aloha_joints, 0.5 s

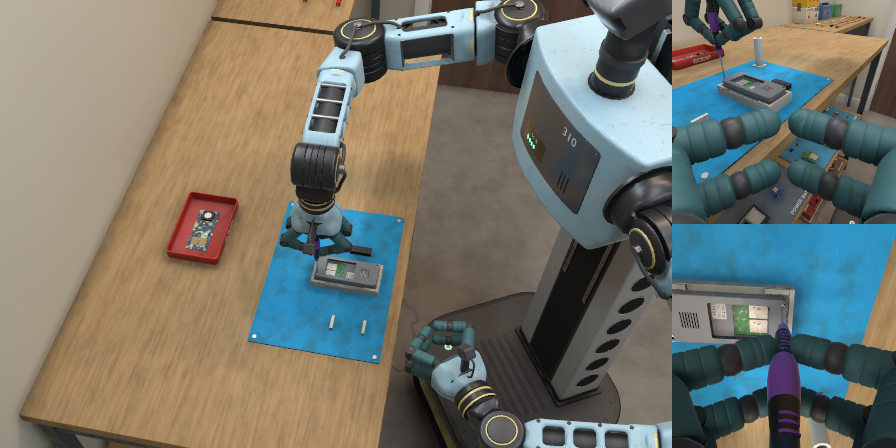R joints 81 23 -82 87 -99 96 -92, 495 -66 77, -1 -3 -100, 90 -43 1, 3, tips 18 -10 107, 19 9 107, -19 5 109, -19 -4 109. L joints -8 63 -18 112 145 -55 -10, 375 142 76, 11 -99 -12, -99 -11 0, 3, tips 19 10 109, 19 -10 109, -19 -10 109, -19 10 109. Torso joints 652. Base. Camera 707 680 1135, -19 -59 -79, -95 31 0
[-0.143, 1.100, -0.311, 1.952, 2.528, -0.956, -0.181, 0.03, 0.019, 0.010, 0.109, 0.019, -0.010, 0.109, -0.019, -0.010, 0.109, -0.019, 0.010, 0.109, 1.411, 0.400, -1.423, 1.512, -1.732, 1.674, -1.599, 0.03, 0.018, -0.010, 0.107, 0.019, 0.009, 0.107, -0.019, 0.005, 0.109, -0.019, -0.004, 0.109, 0.652, 0.000, 0.000, 0.000]

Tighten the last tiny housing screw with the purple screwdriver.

[-0.142, 1.098, -0.313, 1.949, 2.527, -0.957, -0.181, 0.03, 0.019, 0.010, 0.109, 0.019, -0.010, 0.109, -0.019, -0.010, 0.109, -0.019, 0.010, 0.109, 1.381, 0.392, -1.392, 1.521, -1.748, 1.694, -1.179, 0.00, 0.018, 0.000, 0.100, 0.028, -0.006, 0.094, -0.019, -0.013, 0.092, -0.019, 0.014, 0.092, 0.652, 0.000, 0.000, 0.000]
